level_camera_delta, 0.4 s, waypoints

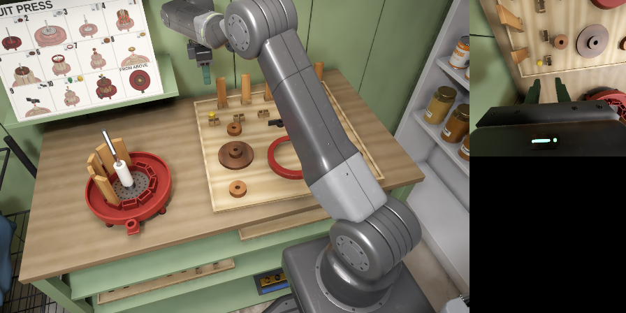R -119 625 887, 0 100 0, 14 0 -99, 30. Base. Camera 833, -4 75 66, 100 5 0

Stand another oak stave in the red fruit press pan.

R532546581500494500500 B500500500
